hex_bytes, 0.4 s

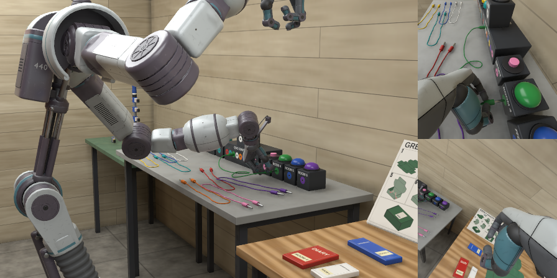R 193 -39 1394, 0 100 0, 89 0 46, 10, tips 24 37 133, 26 80 135, 9 54 93. L 237 522 2119, 58 81 -8, 49 -43 -75, 0, tips 24 -44 133, 27 -72 135, 9 -56 78. Base. Camera 553, 0 17 98, 100 1 0

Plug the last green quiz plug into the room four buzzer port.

800800800800800800EB480080080080080080080080080081680180E800800800FFF800800800800800800800800800800800800
